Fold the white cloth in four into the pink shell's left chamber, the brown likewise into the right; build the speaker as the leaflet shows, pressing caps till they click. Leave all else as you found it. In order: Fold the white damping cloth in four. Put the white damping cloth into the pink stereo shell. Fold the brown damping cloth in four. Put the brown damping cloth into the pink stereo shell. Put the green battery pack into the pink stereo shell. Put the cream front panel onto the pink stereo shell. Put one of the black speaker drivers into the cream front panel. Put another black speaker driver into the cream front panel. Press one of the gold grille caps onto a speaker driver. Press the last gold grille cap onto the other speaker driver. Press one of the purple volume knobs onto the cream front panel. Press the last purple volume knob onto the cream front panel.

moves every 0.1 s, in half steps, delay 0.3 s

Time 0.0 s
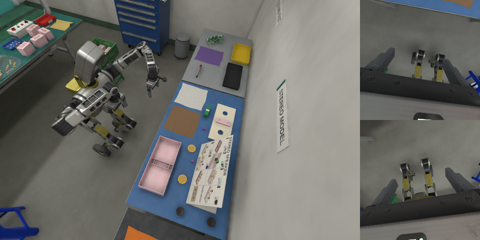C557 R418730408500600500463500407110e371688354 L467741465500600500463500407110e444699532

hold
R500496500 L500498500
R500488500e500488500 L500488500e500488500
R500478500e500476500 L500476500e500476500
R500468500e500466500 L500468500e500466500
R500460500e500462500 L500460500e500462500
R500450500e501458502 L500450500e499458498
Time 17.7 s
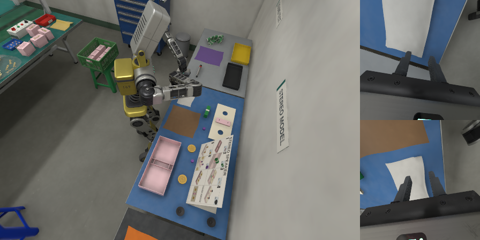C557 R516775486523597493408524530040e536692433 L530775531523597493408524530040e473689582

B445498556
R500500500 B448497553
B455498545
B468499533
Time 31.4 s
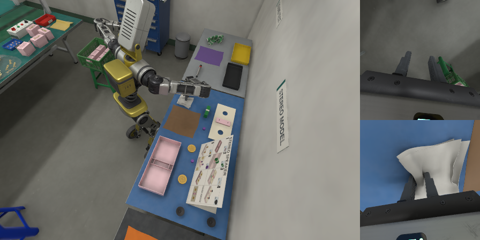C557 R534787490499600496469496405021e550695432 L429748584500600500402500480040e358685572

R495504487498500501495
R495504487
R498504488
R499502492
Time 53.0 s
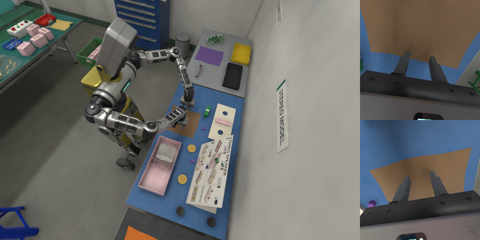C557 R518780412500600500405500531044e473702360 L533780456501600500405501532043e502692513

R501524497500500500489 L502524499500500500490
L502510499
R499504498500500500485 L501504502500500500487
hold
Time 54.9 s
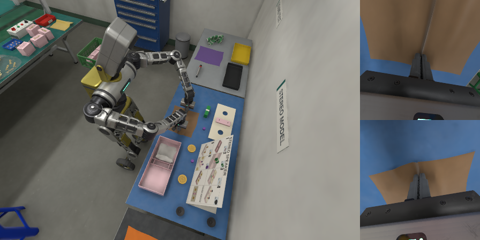C557 R519787411500600500405500531002e472706362 L534787456500600499405500532002e503696510

R539428490499500496500 L538428486501500496500
R546434487 L547434483499500496500
R551444483499500496500 L549444482
R546454485 L543456484499500496500
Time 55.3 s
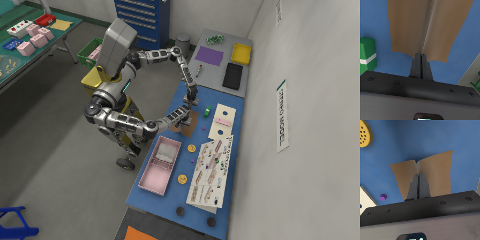C557 R525772409503600500405503531002e474699360 L540772454503600499405503532002e503689511

R512482498497500491500 L513482495497500491500
R474510510495500485500 L476508509495500487500
R454524515495500485500e494490466 L453524517496500484500e478496544
R447530517495502485500 L447532517495500485500
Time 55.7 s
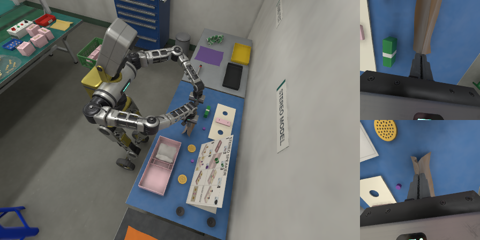C557 R535760406505600499405506532002e475693364 L549761450506600498405506532002e505685507

R447538517495502485500 L449538517495500485500
R449542517495500487500 L449542517495500485500
R452542515495500487500 L450542516495500485500
R453544517495500485500 L455544516495500485500
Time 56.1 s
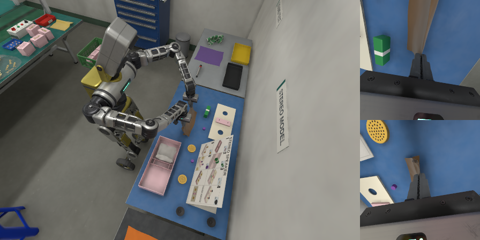C557 R524766409518598494407519531002e474691357 L539766454518598494407518531002e501685516

R455546516495500485500 L455548516495500487500
R456546514495500487500 L454546515495500487500
R452542515497500486500 L452540515495500485500
R449534518495500487500 L451534518495500487500
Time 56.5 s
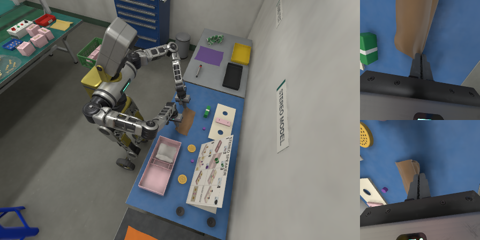C557 R514776413529595490410530530002e474693357 L529776457529595490410530530002e496690524

R449522517497500491500 L451522518497500491500
R454512515497500492500 L454512515497500492500
R471506508 L471506508
L491502503
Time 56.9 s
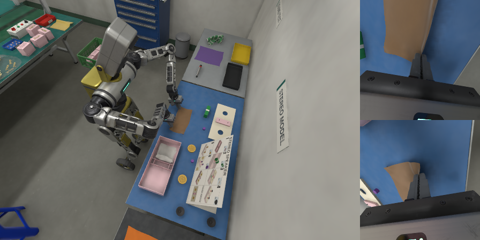C557 R503784417538592487413540529002e474699360 L518785461538592487413540529002e491696529

hold
hold
hold
R500500500500500500528 L502500499500500500528
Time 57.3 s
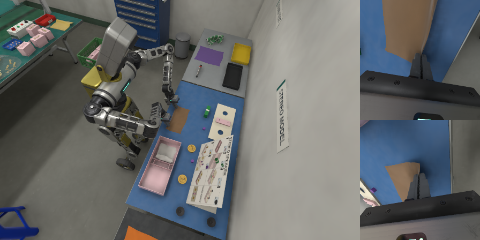C557 R498785418540591486414542529002e474701362 L513786463540591486414542528002e488698532

hold
hold
R496502501
R496500501501500502505 L494502502501500502504
R492490503502500506500 L491492503502500506500
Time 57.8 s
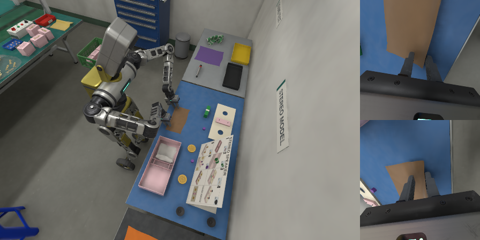C557 R499785418540591486414543529030e474700362 L513785462540590486414543528030e488698531

R489478504505500513506 L485478505505500513507e503478501
R489454504506500521500 L489452504508500523500
R487440505508500529500 L489440504510500528500
R492458503507500519500 L490458502507500519500
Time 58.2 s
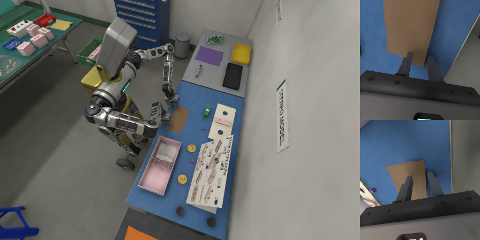C557 R498784418538591487413541529034e474700362 L512785463539591487413541529034e488697532

R498486501
R500500500501500502500
hold
hold
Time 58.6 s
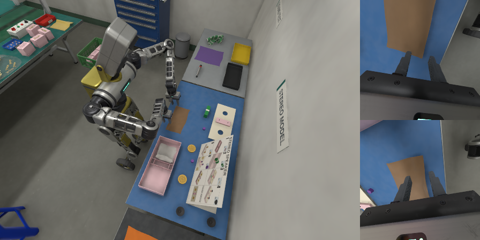C557 R495774419524597492408525531040e474694357 L510774463524597492408525531040e488690532

hold
hold
R498468494 L504494501499488503500
R491438482 L509488501500474506500
R482438451501500504500 L511490502502468506500
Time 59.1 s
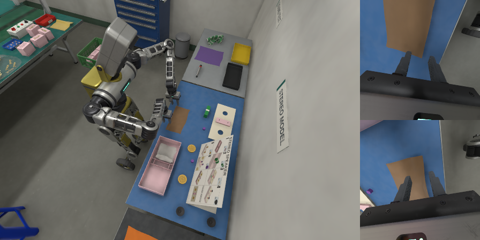C557 R495774419523597492408524531040e474694357 L510774463523597492408525531040e488690532

R471454421502500506500 L513496500502466506503
R465470404502500506500e457464405 L513500500501464508500e511502490
R461480399501500508500 L513500500500466506500e515498482
R461484399501500508500 L513500500500466506500
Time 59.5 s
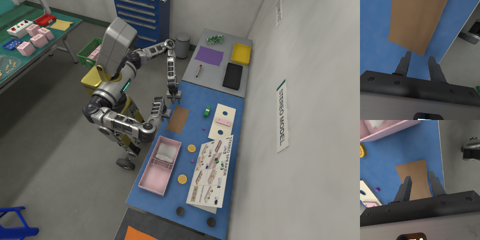C557 R493763411521597493408522531040e472688350 L512773464521598497403521512042e489690531

R461486397503500508500 L513500500500464506500
R462486397501500508500 L511502500498466507500
R463486399501500508500 L513500500498466505500
R461486399501500508500 L513500500498464505500
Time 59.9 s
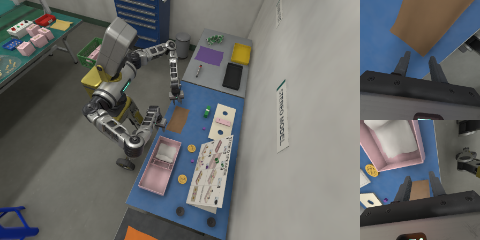C557 R484758389517598495407517531040e461681328 L515772464516599502402516486043e492690528

R461486397501500508500e390488438 L512500498498464507500
R461484397503500508500 L512502498498466507500
R463484399503500508500 L513502500496466506503
R463484399501500508500 L513500500495466504500
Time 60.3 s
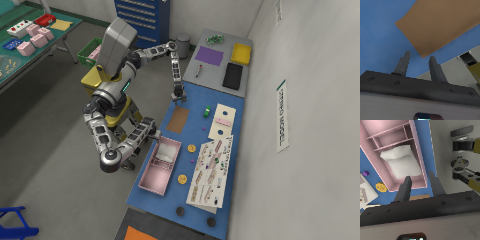C557 R475755366511599496406512531040e439679310 L518773464510599504409511459043e494690526

R463484399501500508500 L512500498496466506500
R463486399501500508500 L514500497496466506500e504498494
R463486399500500506500 L514500497495466504500e504496494
R465486410500500506500 L512502498495464504500
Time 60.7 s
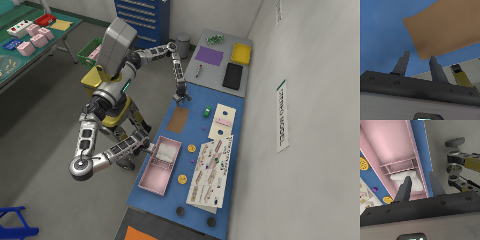C557 R468752346506600499405507532040e412679300 L520773463505600504421506439046e495691525

R474488429500500506500 L512502498495464504500
R488494460 L514502497494466502500
R495500487 L514504497494466502500
L512514498494470502500
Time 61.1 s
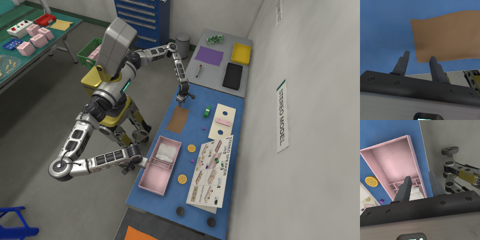C557 R459748323501600500405501532040e392683300 L523773463500600500443500418046e495691524

L510520498496476501500
L506514500498486501500
hold
hold
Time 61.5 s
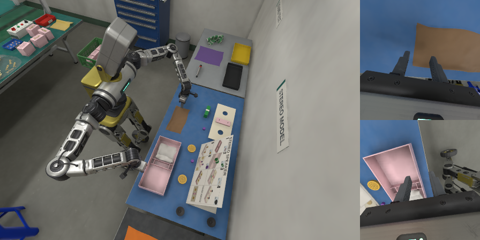C557 R458748320500600500405500532040e389684300 L526775462499600496464496407046e495693524

L500500500500500500500
L497504499
L492520495
L484536491
L489542493
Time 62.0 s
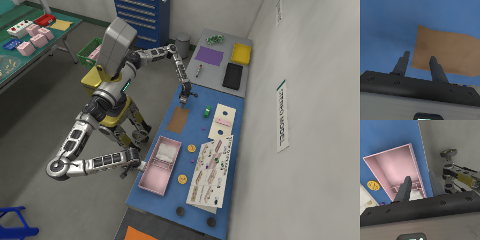C557 R458748320500600500405500532040e389684300 L526776462499600495468495405046e495694523

L495542498
L500530500
L500518500500500500494
L499508496e504498494
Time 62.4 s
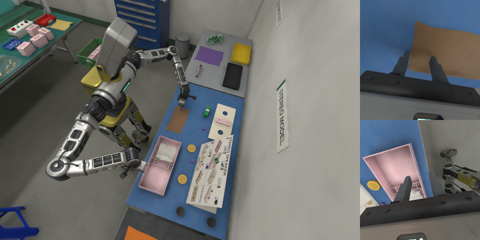C557 R458748320500600500405500532040e389684300 L524782461499600495468495405046e496697522

L497502492500500500488
L496502489
L496500489498500501492
L496500489
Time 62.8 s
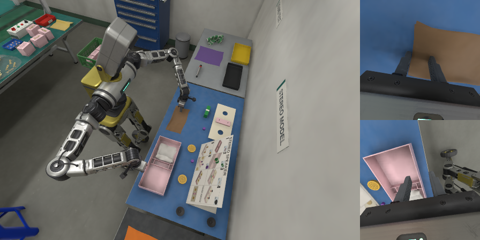C557 R458748320500600500405500532040e389684300 L524787461499600496469495405040e497698520

L497502491500500500492
L497502491
L497502491500500500493
L497502491
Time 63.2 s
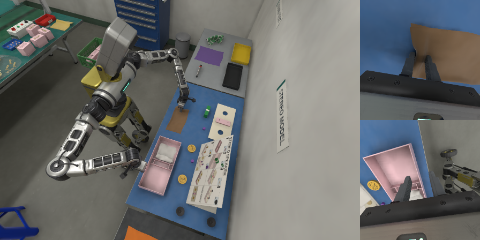C557 R458748320500600500405500532040e389684300 L523787458498600495469495405024e498699519

L495502491500500500495
L494504489500500500495
L497504492
L497502492
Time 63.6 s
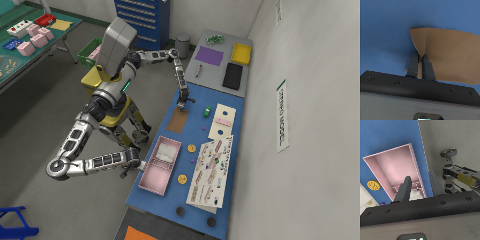C557 R458748320500600500405500532040e389684300 L523787457499600495469495405010e498699518

hold
hold
hold
hold
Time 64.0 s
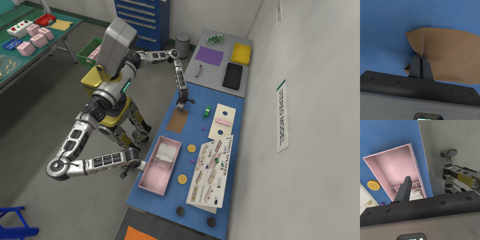C557 R458748320500600500405500532040e389684300 L522787455499600496469496405003e499699517

L496478489502500499500
L492454479504500499500
L492440471506500498500
L490438465e516470479
L485442454504500499500e519474470
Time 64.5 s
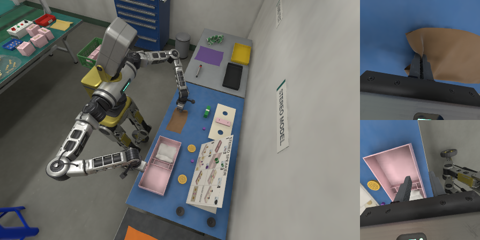C557 R458748320500600500405500532040e389684300 L522785454499600496469496405003e499698516

L480448445e520484461
R500500500 L479460435e522488454
L477476430e523492445
L477500430
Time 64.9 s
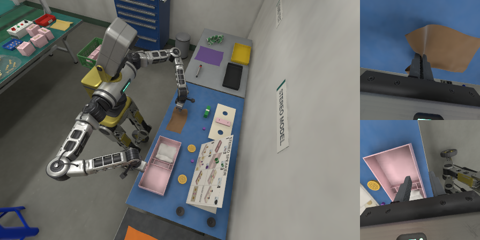C557 R458748320500600500405500532040e389684300 L519772446501600500469500405003e502693512

L477524432
L480540439
L483544449
L485546459
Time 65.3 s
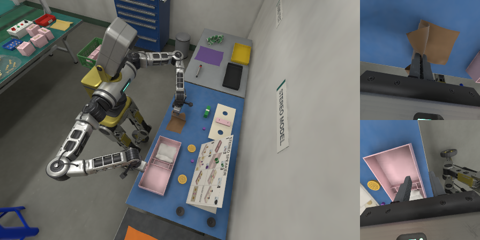C557 R458748320500600500405500532040e389684300 L514767431501600500469500405003e507692500

L490544465
L491544469
L490540474
L495524485
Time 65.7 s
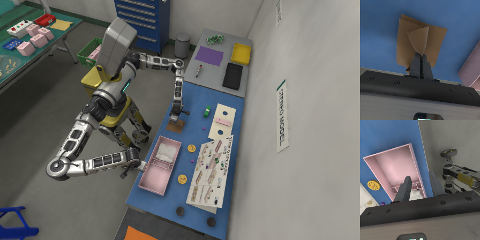C557 R458748320500600500405500532040e389684300 L510775420500600500469500405003e508699488

hold
hold
hold
hold
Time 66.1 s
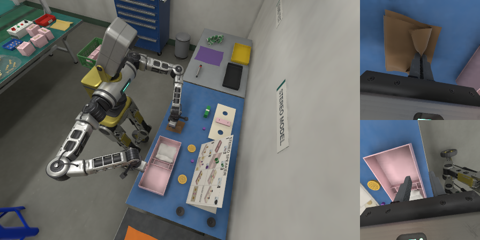C557 R458748320500600500405500532040e389684300 L508784414500600500469500405003e508704481

L500502500500500500513
hold
hold
hold
hold
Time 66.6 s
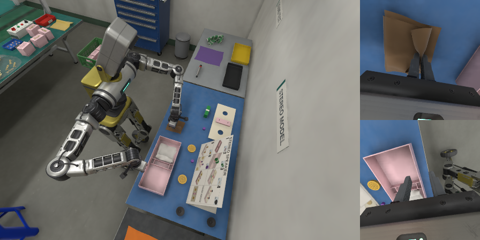C557 R458748320500600500405500532040e389684300 L508784414501600500469500405017e508704481

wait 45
L499500496500500500514
L492500477
L484502457500500500512e499502456
L483500447e497502450
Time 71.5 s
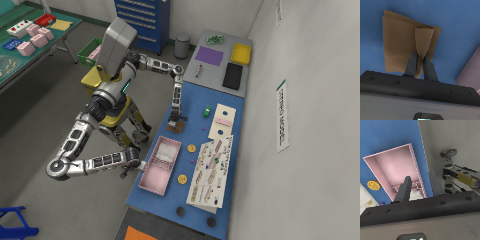C557 R458748320500600500405500532040e389684300 L508785414501600500469500405016e508704481

L483494449500500500503e495502451
L486474462
L495454485500500500504
L511458530498500501500
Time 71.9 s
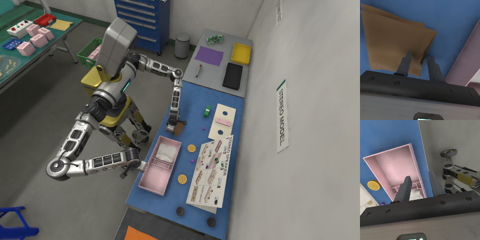C557 R458748320500600500405500532040e389684300 L505784404500600500469500405040e507704473

L524474572496500501505
L532486593494500502500e505480596
L533492597496500501503
L528496590
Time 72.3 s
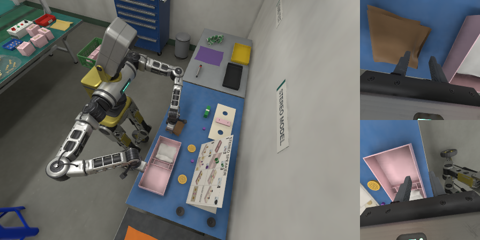C557 R458748320500600500405500532040e389684300 L506777406500600500469500405049e508701473

L525496574498500501500
L516498543
hold
L500500500501500502500
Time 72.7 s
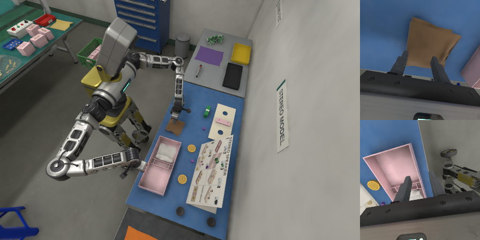C557 R458748320500600500405500532040e389684300 L512775426500600497469497405052e508698494

hold
hold
L504522488
L506544476
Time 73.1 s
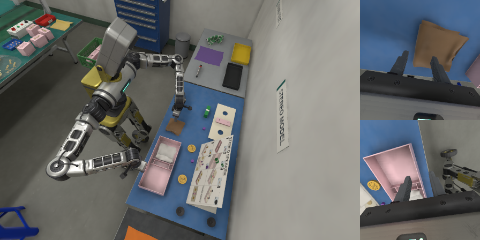C557 R458748320500600500405500532040e389684300 L514775430499600496469496405052e506697500

L503552480
L501548491e499520481
L501536497
L501520497499500498492
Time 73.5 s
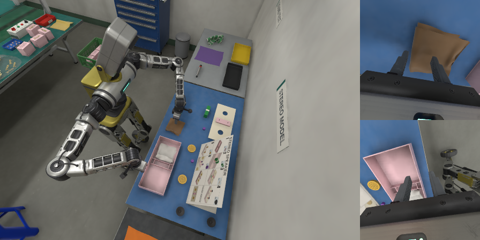C557 R458748320500600500405500532040e389684300 L514781427498600496469496405052e507700497

L499510496
L498502494500500500490
L497502492
L497504492500500500492
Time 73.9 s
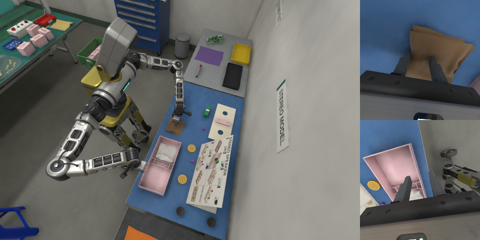C557 R458748320500600500405500532040e389684300 L515787426499600496469496405044e506704494

L497504491
L497504491500500500492
L496504489
L495504491502500499492
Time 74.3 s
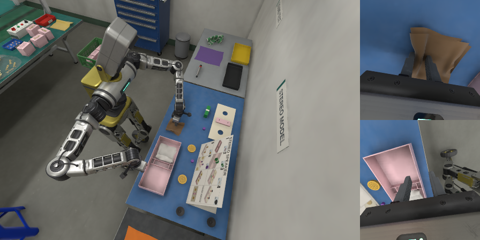C557 R458748320500600500405500532040e389684300 L514787424499600496469495405026e507704492

L494504489
L494504489501500502495
L493504488499502503495
L495504487
